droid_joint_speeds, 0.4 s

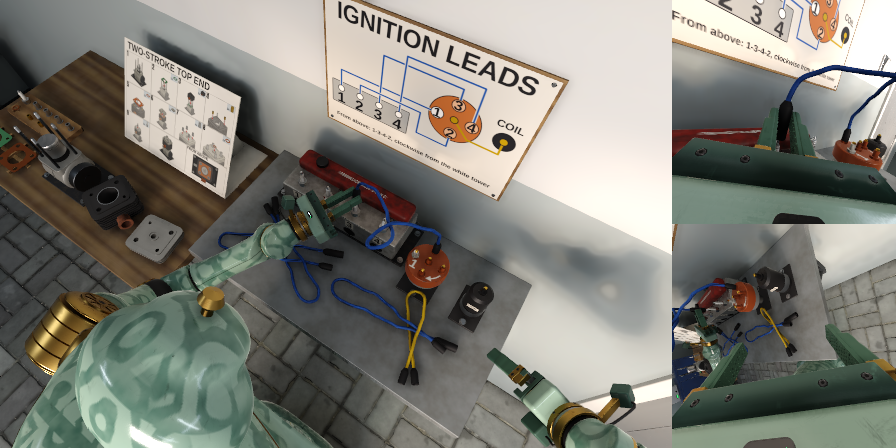R joints 6 70 23 125 -112 94 12, 433 -338 210, 42 48 -77, -4 -84 -55, 110. L joints 27 23 -30 99 -116 -3 -34, 620 109 160, 84 -49 24, -51 -86 0, 17. Torso joints 269. Base. Camera 160 -168 948, 41 29 -86, 56 -83 -1

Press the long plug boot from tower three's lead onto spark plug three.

[0.00, 0.00, 0.00, 0.00, 0.00, 0.00, 0.00, 0.00, 0.09, 0.14, -0.26, -0.13, 0.06, -0.32, 0.23, 1.00, 0.000, 0.000, 0.000, 0.000]
